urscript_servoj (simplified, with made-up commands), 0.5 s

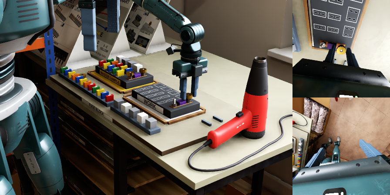R joints -20 134 32 103 -49 86 -148, 405 -299 1249, 0 0 -100, 0 -100 0, 110. L joints 64 62 -90 87 79 -68 166, 449 385 860, -1 0 -100, 66 75 -1, 34. Torso joints 484. Base. Camera 701 -1093 1491, -24 89 -40, 96 26 1
right: servoj([-0.3420, 2.3423, 0.5664, 1.7918, -0.8503, 1.5038, -2.5908])
right: rq_move(0)
left: servoj([1.1209, 1.0815, -1.5628, 1.5170, 1.3728, -1.1841, 2.8940])
left: rq_move(177)
set_torso([0.484])
set_base([0.000, 0.000, 0.0000])

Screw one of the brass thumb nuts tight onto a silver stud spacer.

left: servoj([1.1209, 1.0813, -1.5626, 1.5170, 1.3723, -1.1846, 2.8397])
left: rq_move(255)
set_base([0.000, 0.000, 0.0003])
